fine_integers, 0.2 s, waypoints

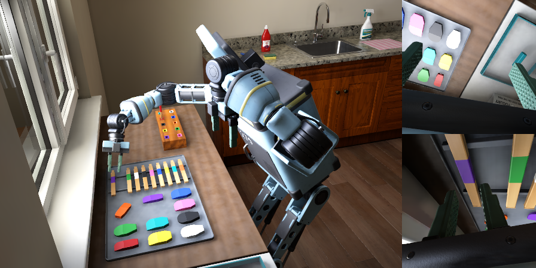R 655 -242 68, 30 42 -86, -95 17 -25, 29. L 354 239 385, 0 0 -100, 0 100 0, 110. Base. Camera 769 1112 903, -32 -82 -47, -92 39 -6
65494,-24180,6807,-17365,19445,1606,2884,35359,23855,38526,-6,31408,21,11000,0,0,0

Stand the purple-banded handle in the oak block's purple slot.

65559,-24234,6744,-17357,19390,1550,2884,35330,23836,38536,-6,31408,17,11000,-1,-4,1
